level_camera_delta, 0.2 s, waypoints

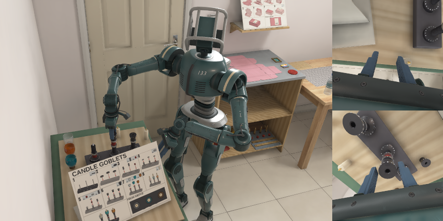R -245 1078 1363, -1 100 1, -6 1 -100, 47. L 0 1140 1292, -49 86 -10, -21 -1 98, 42. Base. Camera 2115, 2 56 83, 100 -3 0

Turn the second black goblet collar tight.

R500500500500449499500 L500500500500500500500 B500500500
